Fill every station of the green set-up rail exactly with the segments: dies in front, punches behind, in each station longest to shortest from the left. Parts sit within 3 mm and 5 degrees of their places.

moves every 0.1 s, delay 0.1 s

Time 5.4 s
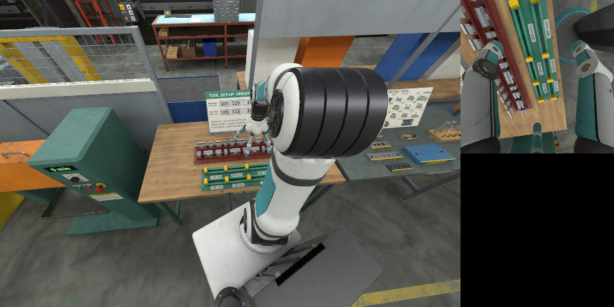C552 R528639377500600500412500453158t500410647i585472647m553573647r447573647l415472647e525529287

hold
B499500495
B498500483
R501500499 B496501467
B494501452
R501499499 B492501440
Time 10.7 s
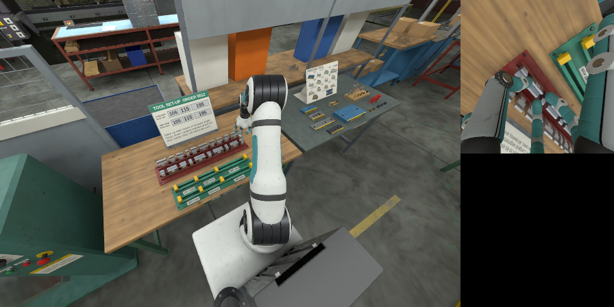C552 R521679429500600500412500453028t500475645i613464629m512516645r488516645l387464629e523559345

R498521514t500510496i500500499m495493496r505493496l500500499
R498521513t500498502i504499496m502503502r498503502l496499496
R499520511t500498501i504499496m501501501r499501501l496499496
R499518509t500495504i504499497m505507504r495507504l496499497
R499514506i504499496m503504502l496499496
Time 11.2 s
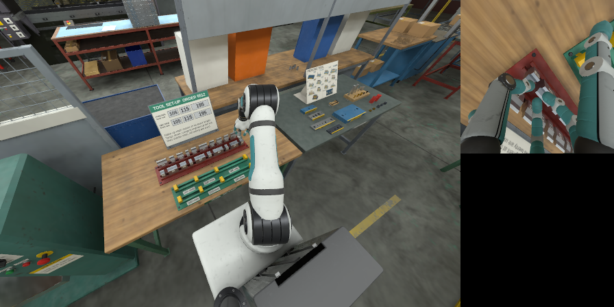C552 R520691437500600500412500453023t500478645i608465634m511515645r489514645l392465634e523570353

R499510504r498503501
R500505501i503499497l497499497
hold
hold
hold
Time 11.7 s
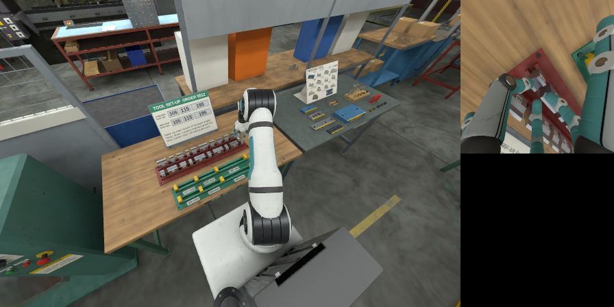C552 R520696439500600500412500453029t500477647i613464629m513518647r487518646l387464629e522574356

hold
hold
R501498499
hold
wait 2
R500505498
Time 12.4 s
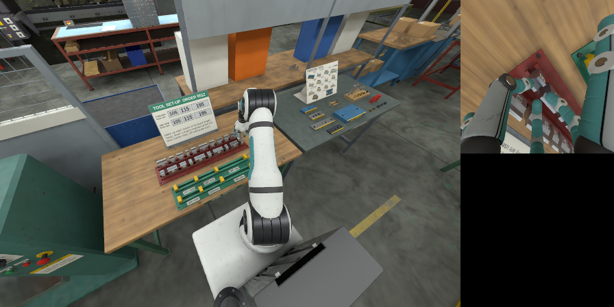C552 R520696439500600500412500453029t500477647i613464629m514518647r486518646l387464629e523574356

R500511498
R500514499
R500514499
R500512499
R500510499t500502500m499498500r501499500
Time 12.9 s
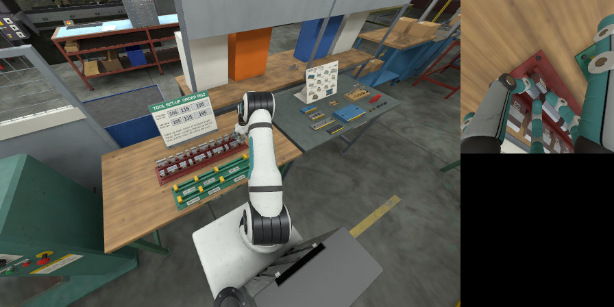C552 R520702439500600500412500453029t500477647i613464629m514518647r486518646l387464629e522577357

R501506499t500505500m497496500r503497500
R500504498t500505500m496496500r500501501
R500502498t500506497i499500501m496495497r504496498l501500501
Rt500518489i495501505m490486490r511487491l505501505
R500502498499500500500t500528479i494502505m485479482r516479483l506502505
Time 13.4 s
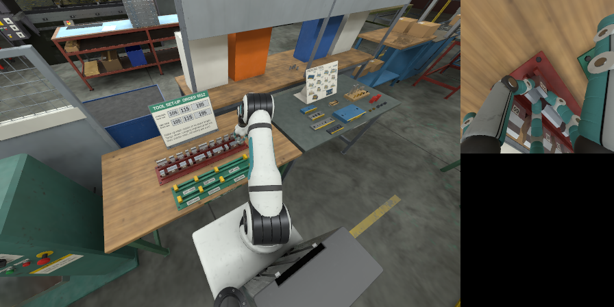C552 R520705439500600500412500453025t500480647i612464629m512516647r487516646l388464629e522579359

Rt500530477i494502505m484478481r517478481l506502505
R500500498t500530478i494502505m484477482l506502505
Ri494502505m487477484r514477484l506502505
Ri494502505r513477484l506502505
Ri494502504m488476483l506502504
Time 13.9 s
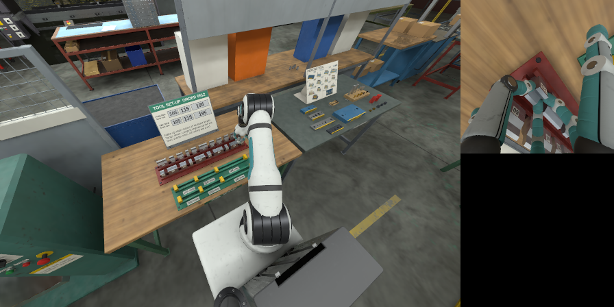C552 R520705439500600500411500453021t500482645i603467638m509516645r490516645l397467638e523580359

hold
hold
R499493498i497501502m489475483r512476483l503501502
R500485498i496501502l504501502
R501473498
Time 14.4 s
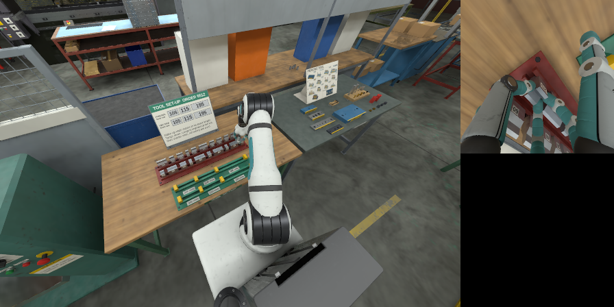C553 R520705439500600499411499453021t500482645i598468641m509516645r490516645l402468641e522579358

R503465494
R507465482i497501501m490475483r511476483l503501502
R512471470i496501502r511475483l504501502
R513482460
R512492455i497501501m491474483r510475483l501500500
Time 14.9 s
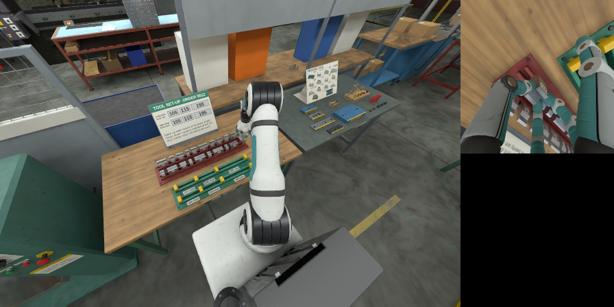C552 R524689430500600500412500453021t500481645i591470644m509516645r490515645l409470644e524565350

R510497452l501501500
R508498452
R506499452
R505499452
R504500454m492474484r509475484l501500500
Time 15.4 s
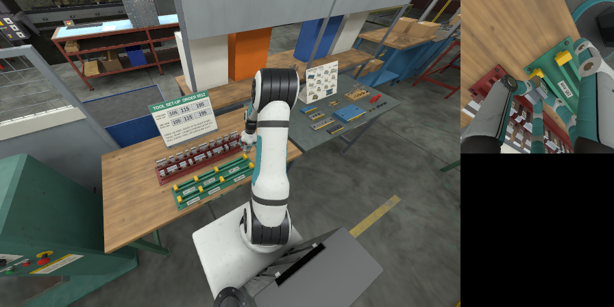C552 R528688407500600500412500453021t500481645i589471645m509515645r490515645l410471645e526551337

R503500458
R502501466
R501501475
R500500487m493474484r507475484
hold
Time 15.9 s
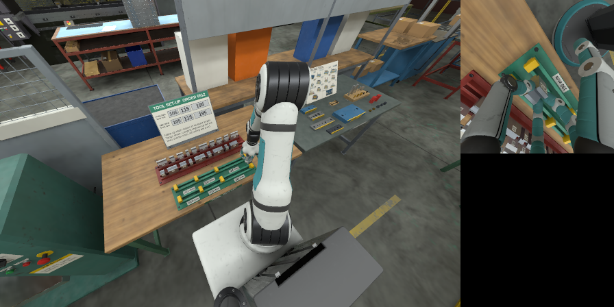C552 R529689386500600500411500453020t500481645i589471645m510515645r490515645l412471645e527544328

hold
R501499499
R501500499
R501508499
R501517499
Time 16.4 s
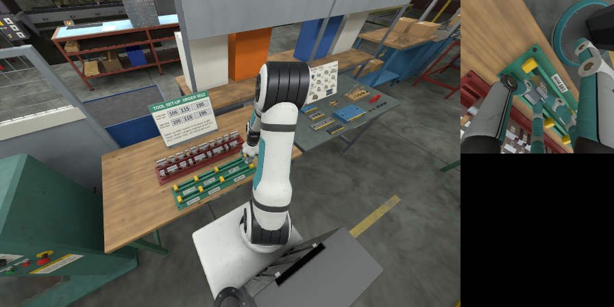C552 R529690386500600500412500453021t500481646i589471645m510515645r490515645l411471645e527544328

R501521499m494474484r506475484
R501520499
R501518499
R501514499501500500500
R501510500m495474484r505474484
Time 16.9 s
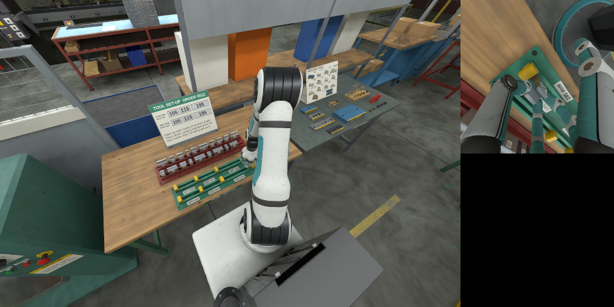C552 R529701386500600499412500453021t500481646i589471645m510515645r490515645l411471645e527549335

R502507500
R502506500
R501504499
Rm496474485
hold
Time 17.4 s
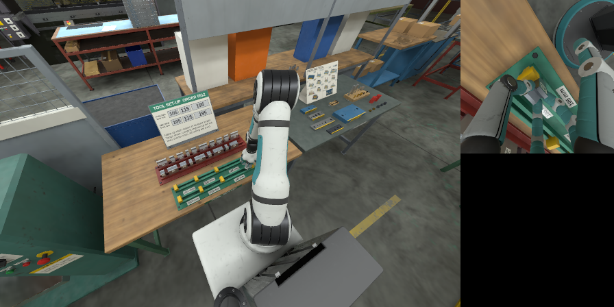C552 R530705386500600500412500453021t500481646i589471645m510515645r490515645l411471645e528552339

hold
R501500500t500517491m496487494r505488494
Rt500501500m499500500r500499500
Rt500499500m501500500r499500500
Rm501500499r499500499
Rt500500499
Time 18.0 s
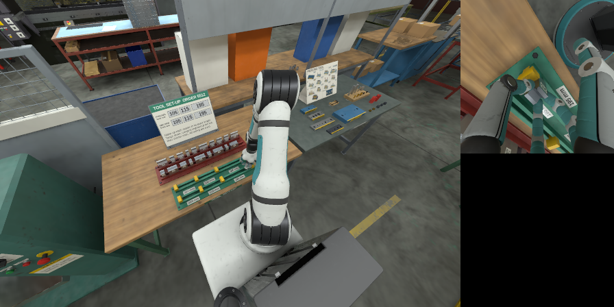C552 R530705387500600500412500453024t500479646i589471645m510517646r490517646l411471645e528552339

Ri502500499m501499500l498499499
R502498499i503499499m502500500r499499500l497499499
R502490499m502499500
R500481501r499498500
R492475508
R483475516t500500501i521493485m501501500r498501501l479493485
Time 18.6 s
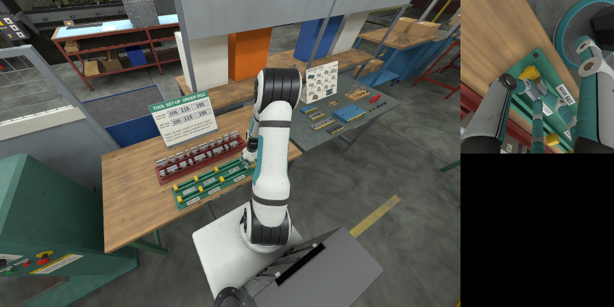C552 R530703386500600500412500453026t500479646i592470644m512518646r489518646l409470644e527550336

R474484526t500501500i521493486m499499500r499500500l479493486
R468493533t500508496i512496491m495493497r504494497l487496491
R466499535t500499500i506498495m500501500r500501500l494498495
R466500535t500506498i500500499m497496498r503496498l500501500
R466499534t500496503i504499496m502503502r498503502l497499498
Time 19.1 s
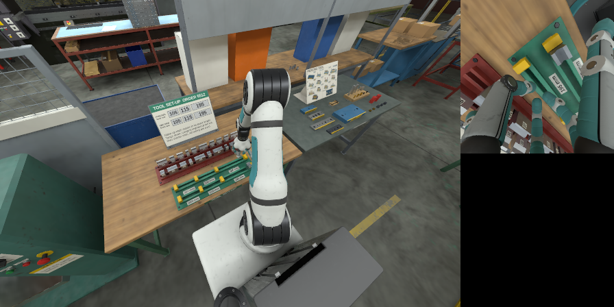C552 R516694402500600500412500453018t500483644i609464633m510514645r489514644l390464631e520552338

R466499534t500501500i503499498m499498500r501499500l500500499
R467501532t500496502i502499498m502502502r499502502l498499498
R470502530i503499497
R477502524
R484502516
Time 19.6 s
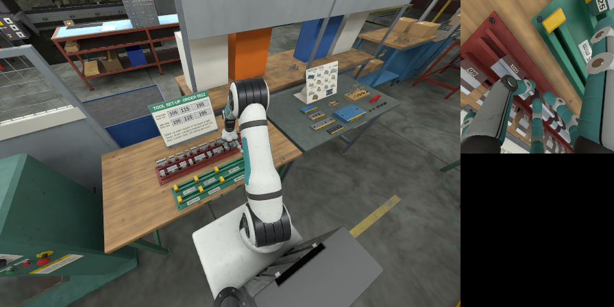C552 R498695420500600500412500453023t500480646i611464631m512515646r489516646l387464629e512563347

R492501508i501500499
hold
hold
hold
hold
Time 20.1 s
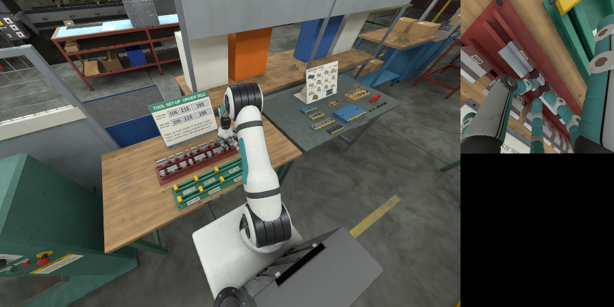C552 R493696425500600500412500453024t500480647i613463629m512516647r488516646l387463629e510566349

R501506500
R501512500
R500514499
R500513499
R501512499
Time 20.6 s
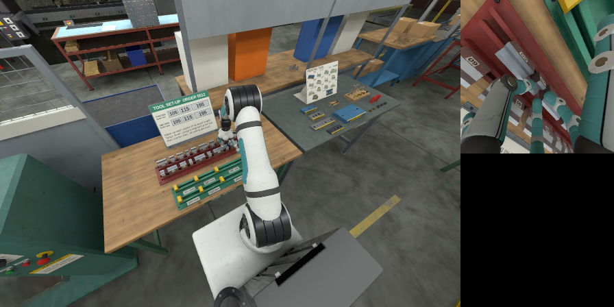C552 R493700425500600500412500453024t500480647i613463629m512516647r488516646l387463629e509569351

R501510499t500502500m499499500r501499500
R501507499t500505500m497496500r503496500
R500505498t500505500r500501501
R500503498t500506497i499500501m496497498r503497498l501500501
Rt500518488i495502504m490488490r510488491l504501504
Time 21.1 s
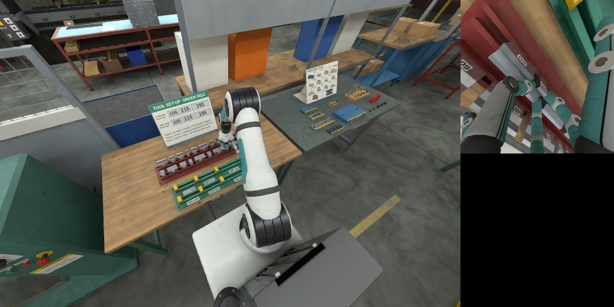C552 R493705425500600500412500453020t500482648i613463629m511514647r489514647l387463629e509572353

Rt500527479i494502505m485479482r515480483l506502505
Rt500529477i494502505m484478480r516479481l506502505
Rt500529478i494502505m485478482r515478482l506502505
Ri494502505l506502505
Ri494502504r513479484l506502505
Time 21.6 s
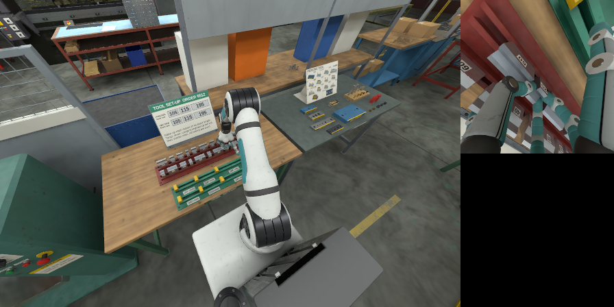C552 R493705425500600500412500453015t500483645i606466635m509513645r492513644l394465635e509572353

Ri494502504l506502504
Ri493502504l506502504
Ri493502504m487478483r513478483
Ri493502504l506502504
R500499498i493502503
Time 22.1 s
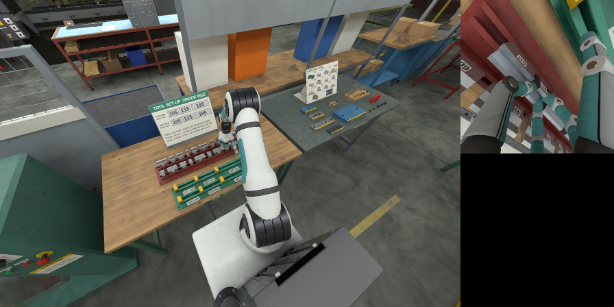C552 R493705425500600500412500453015t500484645i596469642m509513645r492513644l400467639e509572353

R500494498
R500486498
R501474497m488477483r511477484
R503466493
R506465481
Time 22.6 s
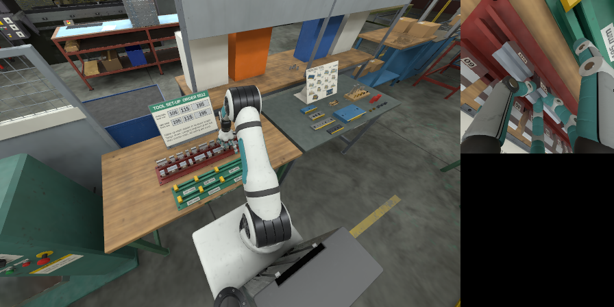C553 R493700424500600500412500453015t500484645i589471645m508513645r493513644l404469642e510568350

R507471467m489477483r510477483
R504483457
R500493452
R496498451m490476483r509476483
R492499451
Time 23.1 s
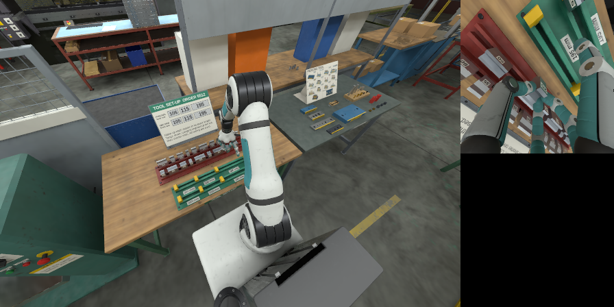C552 R495688407500600501412500453015t500483645i589471645m508513645r493513645l405469643e511552337

R490499451
R489499452
R487499452t500530478m491476483r508476483
R486499453
R486499456
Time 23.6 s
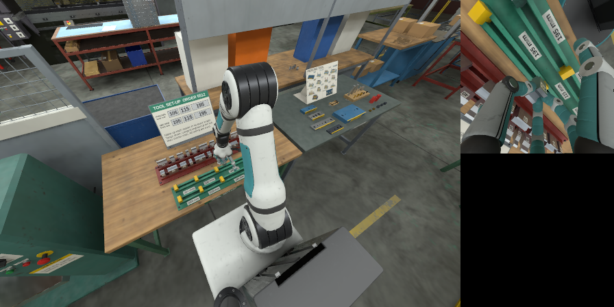C552 R489688381500600501411500453015t500483645i589471645m508512645r492512645l405469643e509543324

R487501460t500529478m492476484
R489502468
R492501477
R496500488
Rm493476484r507476484
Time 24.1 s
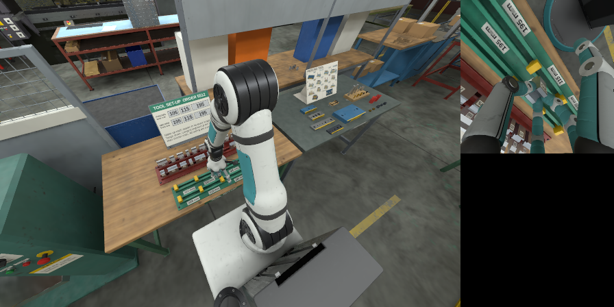C552 R482689362500600501412500453015t500483645i589471645m508512645r492512645l405469643e506539316

R502499499
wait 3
Rm494476485r506475484
hold
hold
R501508500501500499500
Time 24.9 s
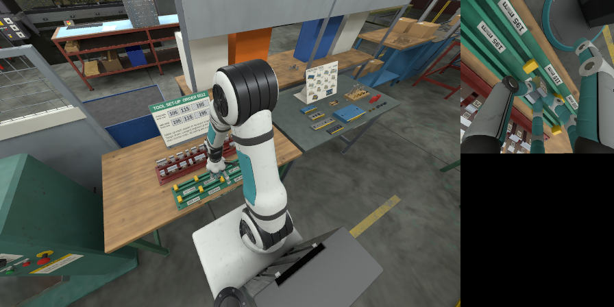C552 R481689361500600500412500453015t500483645i589471645m509512645r492512645l405469643e506539315

R501517501
R501521501m495476485r505475484
R501521500
R502518499
R502514500
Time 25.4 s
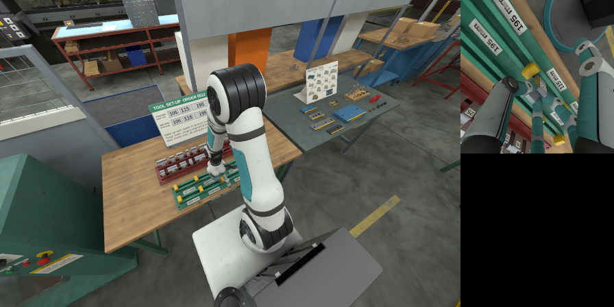C552 R481698361501600501412501453015t500483645i589471645m509512645r492512645l405469643e502544322

R503510500
R503508500m496476485r504475484
R502505500
R502503500
R502501500
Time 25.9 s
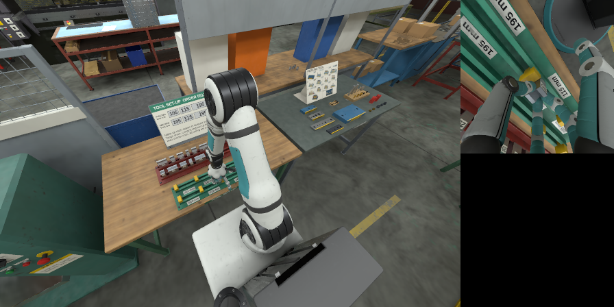C552 R482705362501600501412501453015t500483645i589471645m509512645r492512645l405469643e500548327

R502500500500500499500
Rr503475485
hold
R502500500t500524484m494483490r506482489
R503500500t500509496m499493497r501493497
Rt500499500m501500500r499500500
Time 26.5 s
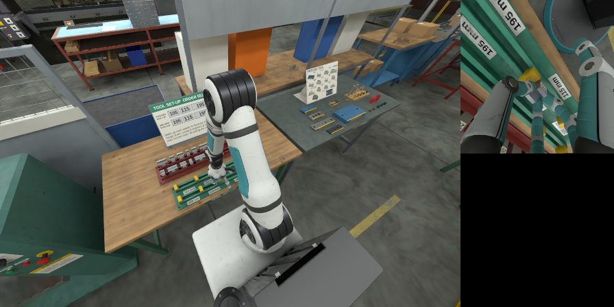C552 R482705362502600501412502453015t500483645i589471645m509512645r492512645l405469643e499548328

Rm501500500r499500500
hold
hold
Rt500499500i503499499m501499500r499499500l498499499
R502498500m501499499r499499499
R502490500
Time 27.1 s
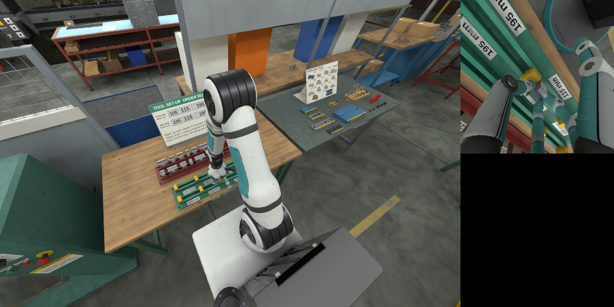C552 R482705362502600501412502453020t500481646i589471644m509515646r491515645l404469643e499548328

R502482501t500501500m501498499r499498499
R498476509500500501500m501498499
R493475521t500499500i502500499m502501500r498501500l499500499
R488483533t500497500i510497494m502503501r497503501l494498496
R485494541i515495491m502504501r497504501l493498495
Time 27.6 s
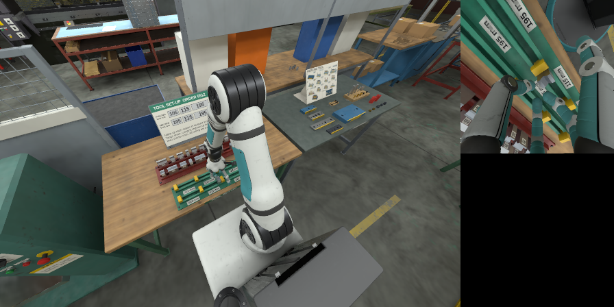C552 R480695369501600501412501453021t500481646i593470643m511514645r490514645l403468642e502544323

R483499545t500497500i515495490r498503501l492498494
R483499545t500498501i511496492m501502501r499502501l495499496
R484499544500500501500i506498494l495498496
R484500543
R485501542i503499497m500501500l491497492
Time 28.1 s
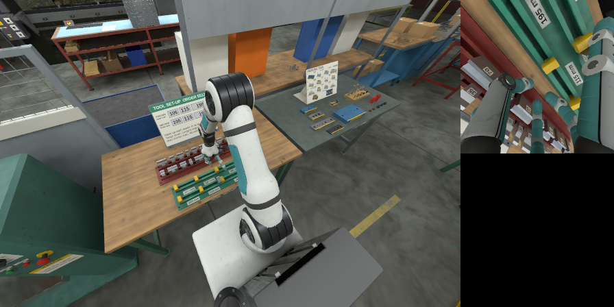C552 R471694393501600500412501453029t500477647i610464632m513518646r487518646l395466636e499552333

R486502539i502499498l493498494
R489502531l496499496
R493502521i504499496
R497501511i504499496
hold
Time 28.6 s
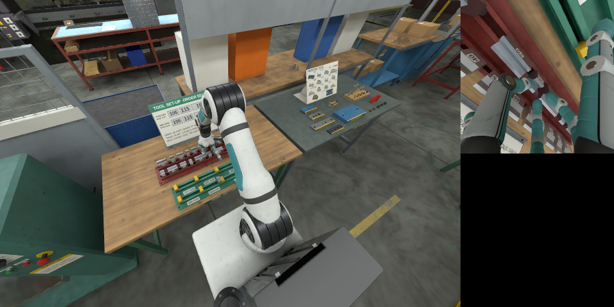C552 R464696409501600500412500453030t500477647i609464633m513519646r487518646l388464630e496563342

R501499499500500501500i503499498
hold
Ri503499497
R501500500
R501505500
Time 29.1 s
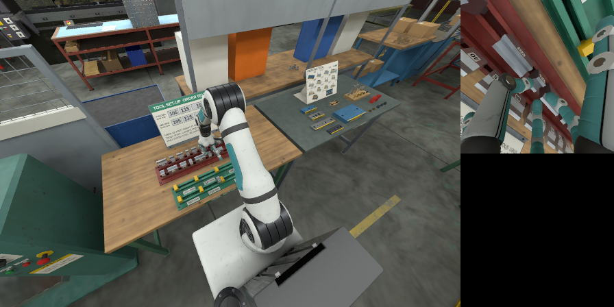C552 R464696410500600500412500453030t500477647i612463630m513519646r487518646l388464630e496563342

R501511499
R500514499
R500513500
R501512499
R502510499t500502500m500499500r500499500
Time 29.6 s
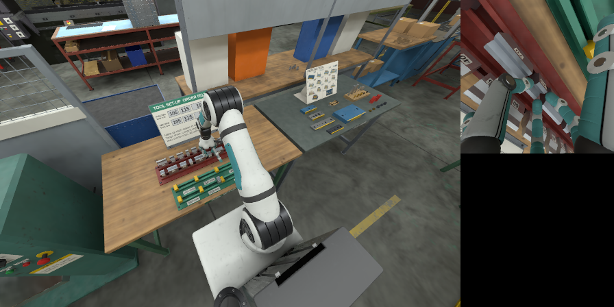C552 R464702410500600500412500453030t500477647i613463629m513519646r487518646l388464630e495567344

R501507499t500505500m498496500r502497500
R501504499t500505500r500501501
R501502499t500502499m499500500r501501500
Rt500513492i497501503m493492494r507492494l502501502
Rt500524484i494502505m487483487r514483487l505502504
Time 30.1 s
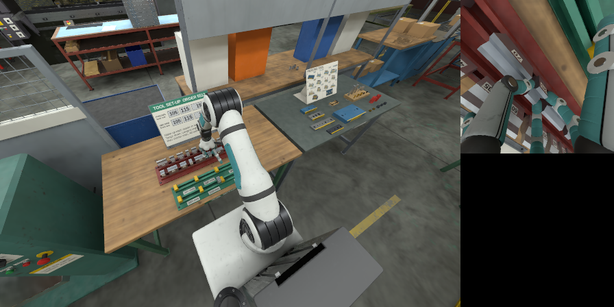C552 R464705410500600500412500453026t500479647i613463629m513517647r487517646l388464630e494569346

Rt500531477i494502505m484477481r517477481l506502505
Rt500530478i494502505m485478483r516478483l506502505
Rt500529479i494502505l506502505
Ri494502505l506502504
Ri494502504l506502504
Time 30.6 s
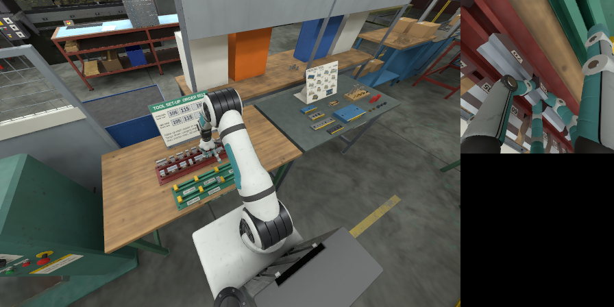C552 R464705410500600500411500453022t500481645i604466637m510516645r489515645l396467636e494569346

Ri495502504m487478484l507502504
Ri496502503r515478484l507502504
R500498499i496501502l507502504
R500492499i500500499
R500484498i499500500r514478483l505501503
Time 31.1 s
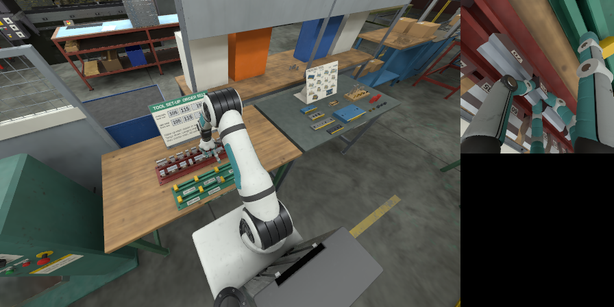C552 R464705410500600500411500454022t500481646i597469642m510516645r489515645l405469642e494569346

R501473497i496501502r512478484l504501502
R504467494
R508466483i495502503m490478485r510477484
R513471470
R514482461
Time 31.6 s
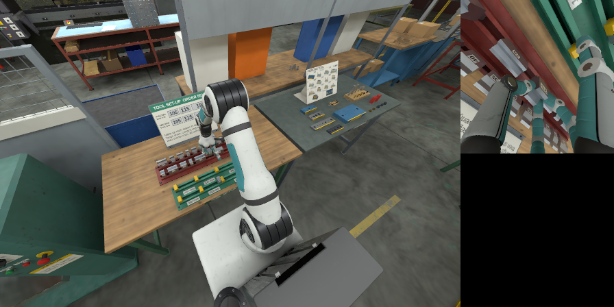C552 R466693406500600500412500453020t500481645i593470644m509516645r491515645l410471645e497559339

R513492455i499500500m491477485r509476484
R510498453
R508499453
R507499452i499500500m492477485
R506499452
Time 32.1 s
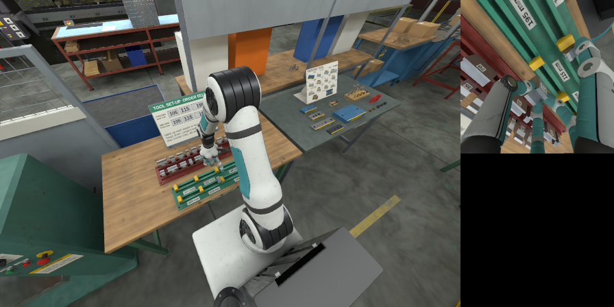C552 R471688380500600501412500453020t500481646i590471645m509516644r491515645l410471645e501546325

R505499454
R504500459t500530478m493477485r508476484
R503501467
R502502476
R501501487
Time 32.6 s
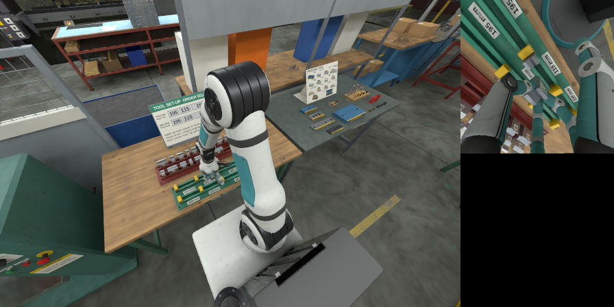C552 R473689359500600500412500453020t500481646i589471645m509515644r491515645l410471645e502540315

Rm494476486r507475484
hold
R502498500
hold
Rm495476486r506475484
R501504499
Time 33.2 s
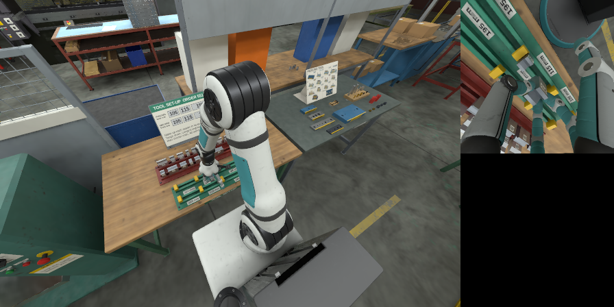C552 R473689357500600500412500453020t500481646i589471645m509515645r490515645l410471645e502539313

R501513499
R501520500
R501522500m496476486r505475484
R502519499
R502515499
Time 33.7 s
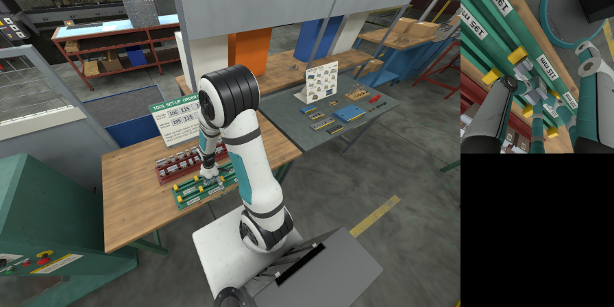C552 R472698356500600500412500453020t500481646i589471645m509515645r490515645l410471645e498543319

R502512500
R502509500m497476487r504475485
R502507499
R501504500
R501502500
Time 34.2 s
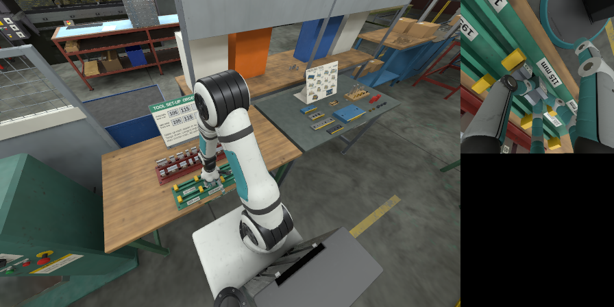C552 R473705356500600500412500453020t500481646i589471645m509515645r490515645l410471645e495548324

hold
Rm498476487r503475485
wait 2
R502500500t500516490m497489494r504487493
Rt500501500m499500500r501500500
Rt500499500m501500500r499500500
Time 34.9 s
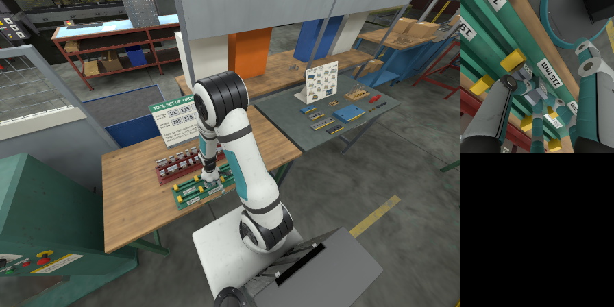C552 R473706357500600500412500453021t500480646i589471645m509516645r490515645l410471645e494548325

Rm501500500r499500500
R502500499
hold
R502498500
R502490500
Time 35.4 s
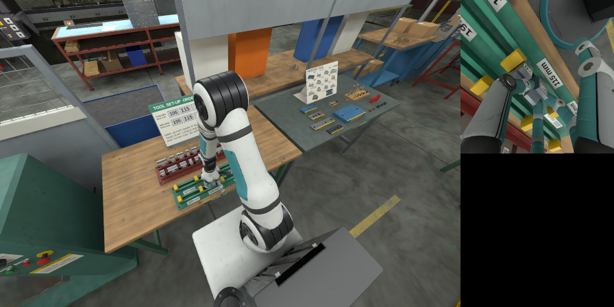C552 R473705357500600500412500453025t500479646i589471645m510517645r490517645l410471645e494548325

R500481501m501498499r499498499
R493474507
R484474516t500500501i524493484m502500501r499500501l477493484
R474483526t500502500i523493485m501500501r499501501l478493485
R468494533t500509496i514496491m497495498r503495498l486495491
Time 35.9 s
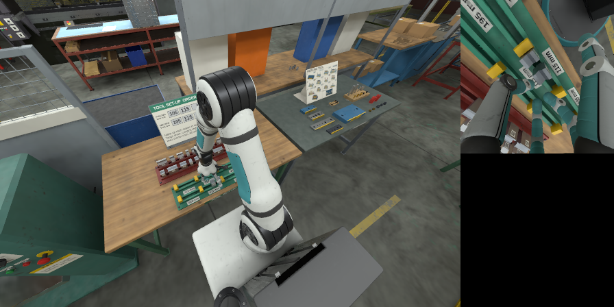C552 R468695362500600500412500453024t500479646i602467638m512516645r488516645l399467638e497544320

R465499535t500501500i506498495m501501501r499501501l493498494
R465500535t500497501m501501501r499501501
R465499534m502503502
R466499534r500501501l498499499
R467500533
